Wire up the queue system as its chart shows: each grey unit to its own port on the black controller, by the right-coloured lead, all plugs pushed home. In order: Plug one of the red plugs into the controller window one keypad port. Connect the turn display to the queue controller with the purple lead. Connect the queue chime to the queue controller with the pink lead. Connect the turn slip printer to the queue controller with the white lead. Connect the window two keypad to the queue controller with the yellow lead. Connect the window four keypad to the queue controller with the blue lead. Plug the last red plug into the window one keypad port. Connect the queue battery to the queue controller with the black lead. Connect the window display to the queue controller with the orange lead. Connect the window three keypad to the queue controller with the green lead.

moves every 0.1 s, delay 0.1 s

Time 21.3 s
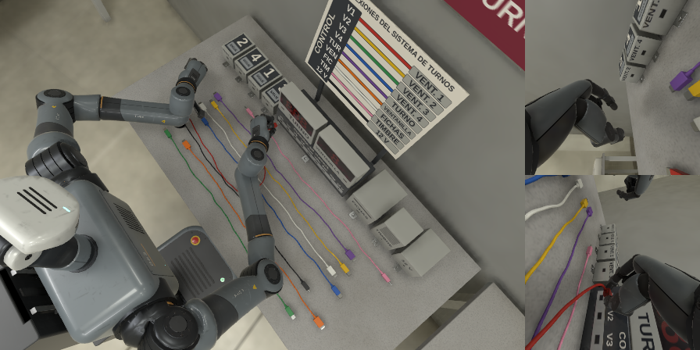C572 R508773380557570543462476589002t517534623i525559625m506545563r486543556e499732251 L436764430458571557439524424023t517481623i526427625m506456575r487459567e355717367

R501512504
R501512504
R501509504t502511497
R501505503
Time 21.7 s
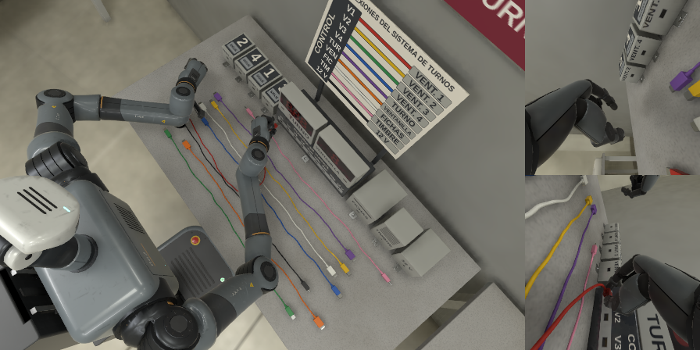C572 R508778382557570543462476589002t517534623i525559625m506545563r486543556e496734253 L436764431458571557439524424023t517481623i526427625m506456575r487459567e355717367

R502503503
R503502504
hold
hold
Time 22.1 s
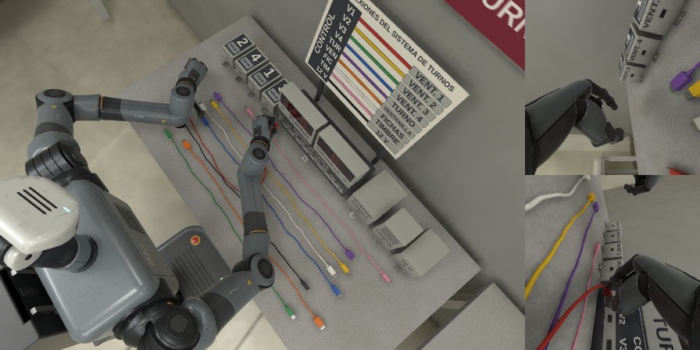C572 R509780383557570543462476589002t516534623i525559625m506545563r486543556e494734255 L436764430458571557439524424023t517481623i526427625m506456575r487459567e355717367

hold
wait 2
R500500501499499499500
R501501503
R502501503
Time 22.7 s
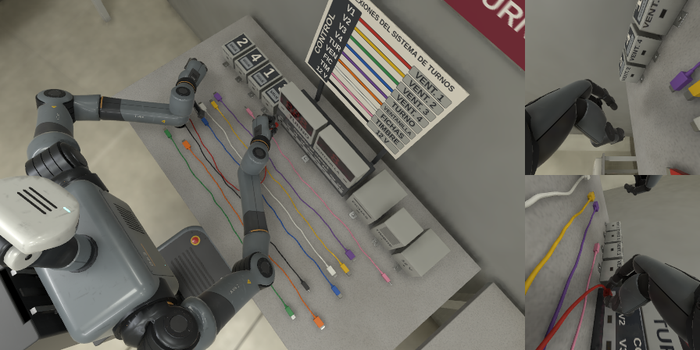C572 R509780384557570543462476589002t516534623i525559625m506545563r486543556e494734256 L436764430458571557439524424023t517481623i526427625m506456575r487459567e355717367

R502500503t501511497i499490497
R502499503
R502500502
R503500502
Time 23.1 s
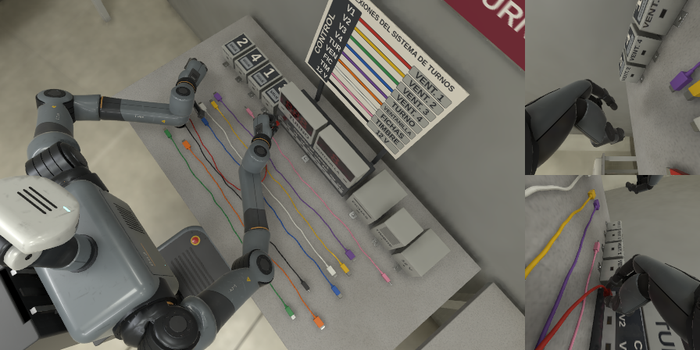C572 R510780385557570543461477589001t515534623i525559625m506545563r486543556e494733258 L436764430458571557439524424023t517481623i526427625m506456575r487459567e355717367

R504500503
R505500503500501500500t503513496i499488495
R506501503t503516495i499485494
Rt503518494i499483493
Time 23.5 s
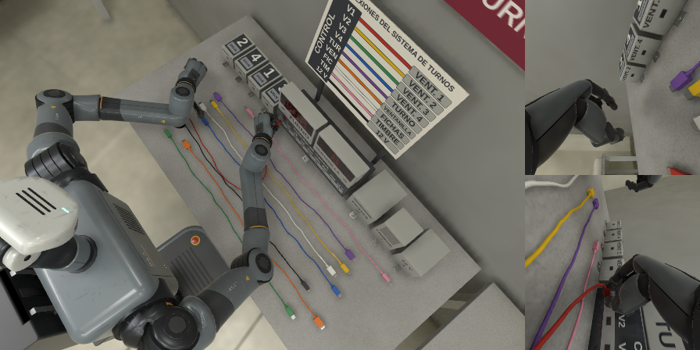C572 R511780386557570543462477589001t516534623i525559625m506545563r486543556e494733259 L436764430458571557439524424023t517481623i526427625m506456575r487459567e355717367

Rt503520493i498481492
Rt503523491i498479490
Rt503524491i498478490
Rt504524491
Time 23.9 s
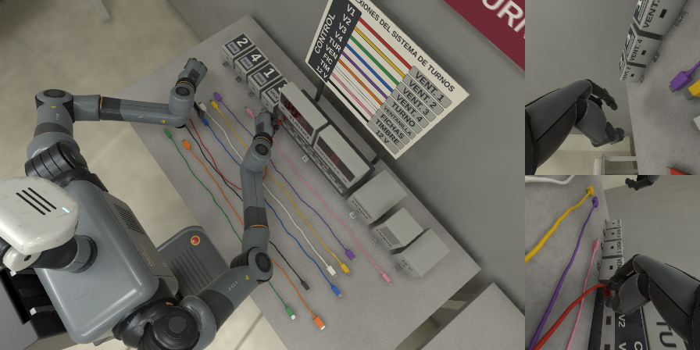C572 R511780386557570543462477589001t515534623i524558625m506545563r486543556e493733259 L436764430458571557439524424023t517481623i526427625m506456575r487459567e355717367

R505501501501499499500
R506502501503497498500
R508503501
R509503502501500499500
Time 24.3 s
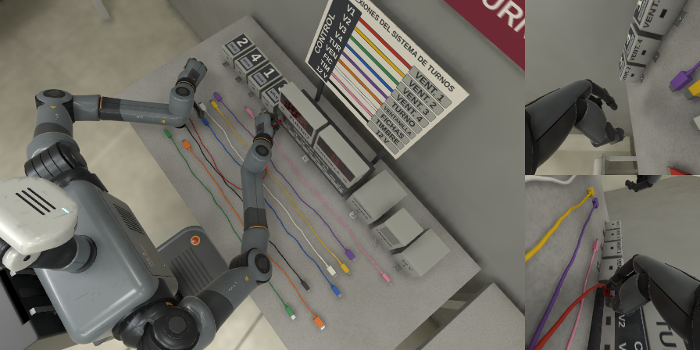C572 R511780386557568545460475588000t515534623i524558625m506545563r486543556e492734258 L436764430458571557439525424023t517481623i526427625m506456575r487459567e355717367

R509503503500502500500
R509503504500502500500
R509503505
R510503505499501499500
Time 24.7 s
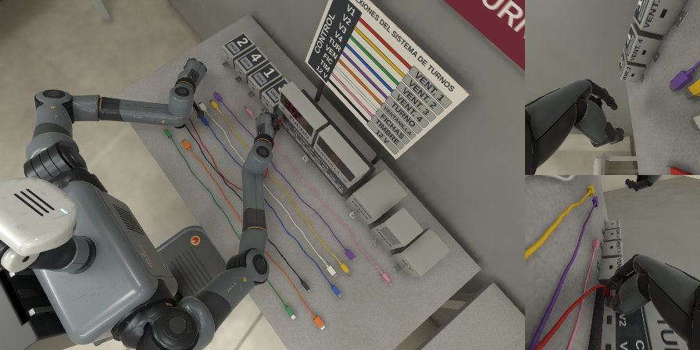C572 R512781387557568546460474588000t515534623i524557624m506545563r486543556e491734259 L435764430458571557439525424023t517481623i526427625m506456575r487459567e355717367

hold
R508503503
R508502502500500500500
R508501503500499500500
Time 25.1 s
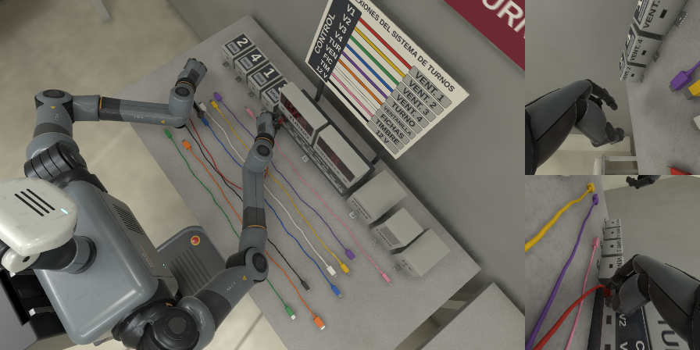C572 R513781387558568545461475588000t514534623i524557624m506545563r486543556e491734260 L436764430458571557439525424023t517481623i526427625m506456575r487459567e355717367

Rt505523491i498478489
hold
hold
R505501501t504518494i499483493 L502501500
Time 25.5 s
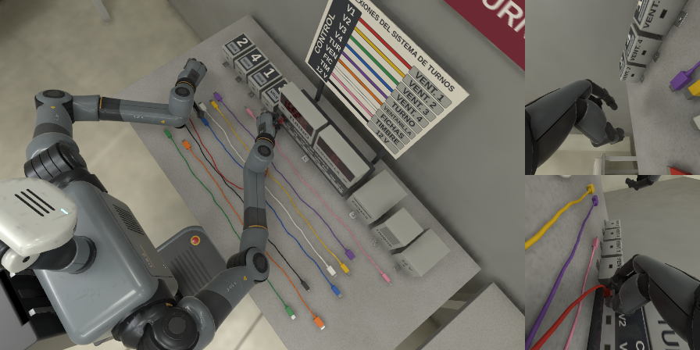C572 R513781387557568546460475588001t515534623i524557624m506545563r486543556e491734260 L436764430458571557439525424023t517481623i526427625m506456575r487459567e355717367

R502501500t501506498i499494498 L504501498
R501500500t500499500i500501500 L505501496
R500499499t500499500i500501500 L505501495
R500494499t500499500i500502500 L505501495
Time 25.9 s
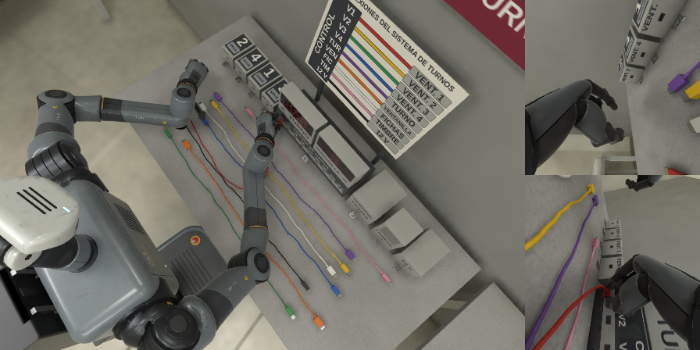C572 R513780387557568546460475588003t514532623i525559625m506545563r486543556e492734259 L437764429458571557439524424023t517481623i526427625m506456575r487459567e356717367

R498488498t500498500i500502500 L506501495
R494481494t501494500i501505500m500500502r500499502 L508501494
R490479488t501489500i501511500m500499506r500499505e521493485 L509501493
R484484472500503500500t502490500i501511500m500498507r500497507e517502473 L510502493
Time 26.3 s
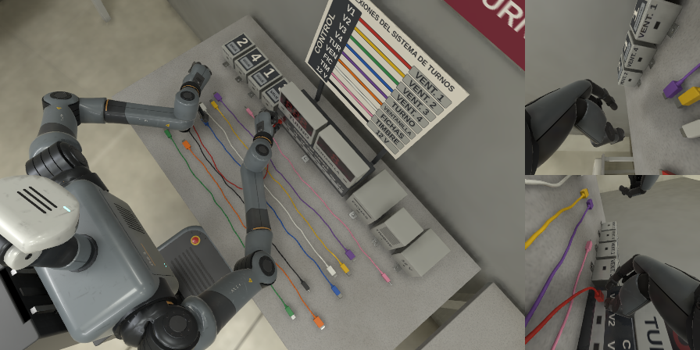C572 R511774385558568546460475588008t515529623i525563625m506545564r487542557e496732257 L440765427458571557439524424023t517481623i526427625m506456575r487459567e358719367

R481491457500508500500i501508500m500499507r500498507e508513462 L511502493
R495495449500515500500m500500506r500499505 L511502492
R515498447500520500500r500500503 L511503492
R528500448500522501500i500501500r500500502 L513504493
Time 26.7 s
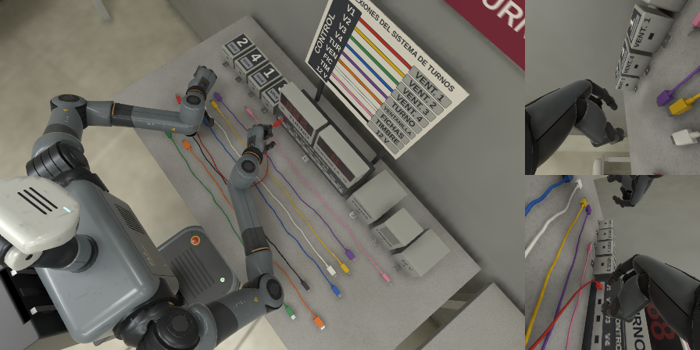C572 R507770366564568536474474593021t516521623i526572625m506543573r487540565e500736242 L445766423457571557439524424023t517481623i526427625m506456575r487459567e361723367

R534501450499522501500t500499501m500500501e496508468 L514504493
R537501451499522500500m500500501e497505471 L514504493
R537500451500522499500e496505473 L513504493
R536501451500522500500e495505475 L512505492
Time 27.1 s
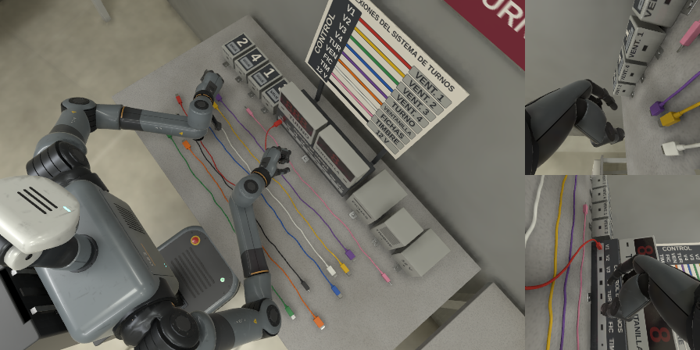C572 R522770344571569515505474597022t516519624i526573625m506544575r487540567e498740227 L451768420457571557439524424023t517481623i526427625m506456575r487459567e367726366

R536500450500522500500e495503477 L512505492
R537500450499523500500e495502479 L512507493
R538501450499523500500e495501481 L512507493
R537501451500522500500e496501482 L509508495
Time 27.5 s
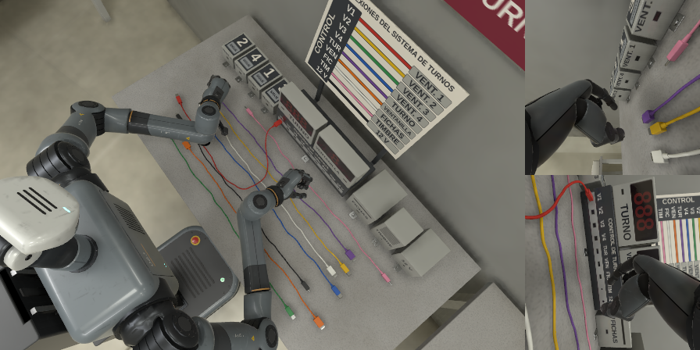C572 R538770322571570491536474590022t516519624i526573625m506544575r487540567e497742216 L456771417457571557439524424023t517481623i526427625m506456575r487459567e372729365

R537500451500522500500e497500484 L508509495
R538500450499522500500e497499486 L505509497
R537500450499522500500e498498488 L503509498
R538501450499522500500 L500510500
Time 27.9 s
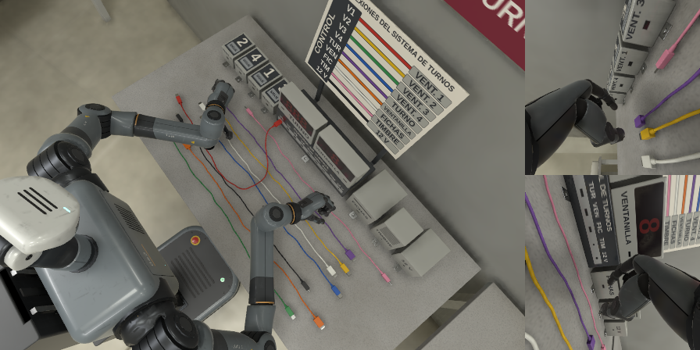C572 R553770300565570470562475574022t516519624i526573625m506544575r487540567e495741209 L459775416457571557439524424023t517481623i526427625m506456575r487459567e376731364

R537502451500522501500 L500509500
R535504453500522501500 L500508500
R531509458499520500500 L500506500
R520517474499514500500 L500505500
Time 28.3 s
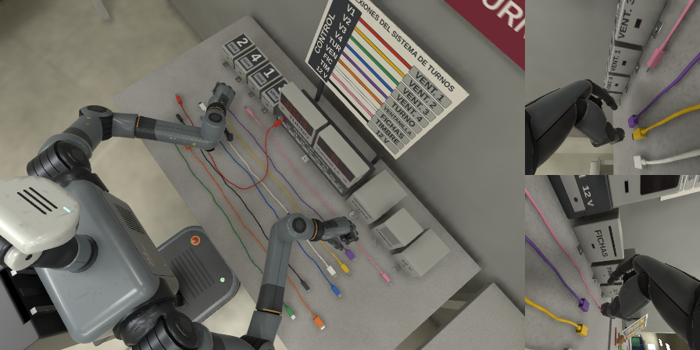C572 R568771278551571451583476551022t516519624i526573625m506544575r487540567e495741205 L459778416457570557439524424023t517481623i526427625m506456575r487459567e376732363

R509521489500507500500e500501505 L500504500
R502515498
R500507499500501499500 L499501500
hold
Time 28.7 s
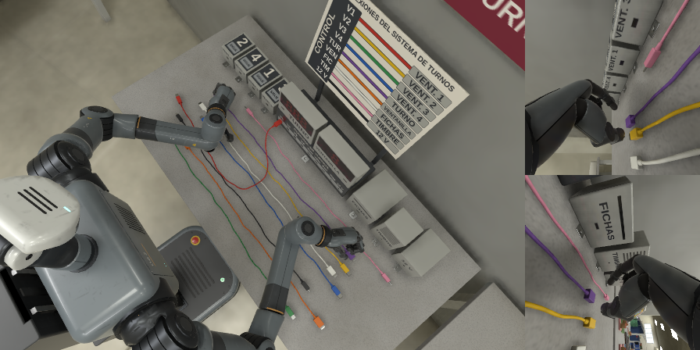C572 R572778273546571446587476542022t516519624i526573625m506544575r487540567e495741207 L459780416457571557439524424023t517481623i526427625m506456575r487459567e377733363

hold
hold
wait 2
R499506501499501501500t501506500i500495500 L498506505t500495500i500504500
R499513501 L495512511500499500500
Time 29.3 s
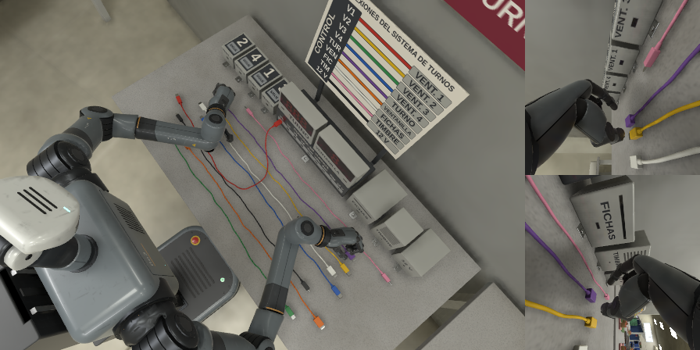C572 R572778273546570446587475542022t516520624i526573625m506544575r487540567e494741207 L459780416457571557439524424023t517481623i526427625m506456575r487459567e377733363

R499516501500502500500t500505500 L495516511i500504500e502499502
R499516501t500506499i499495499m500500499 L497516508499499500500t500497500i500503500
R500514500t499500500i500499500m500501500 L498514504499499500500t501490498i499510497m500500498r500500498
R500512500t500499500m500501500 L500513501t504483496i498518495m500500497r500500497
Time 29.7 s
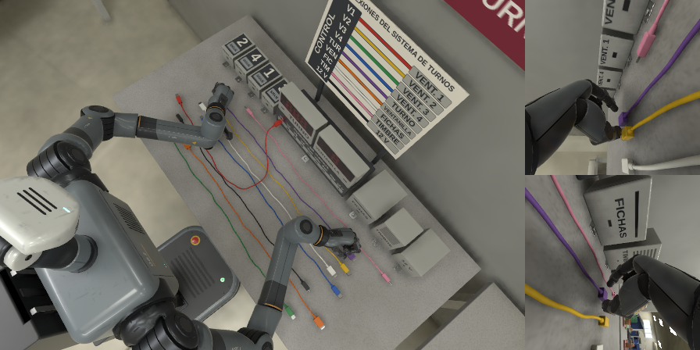C572 R572785273544570444589476540012t517527624i525567624m506544575r487540567e493743209 L457786420456571556441524423014t513474623i525432625m506456575r487459567e377733363

R500507501t500498500m500500501 L500511500m500500497
Lt505511503i501492502m500500502r500500502
R501504501500500501500t503497500 Lt505514504i501488503
Rt503496501 Lt506517504i501486503r500500502
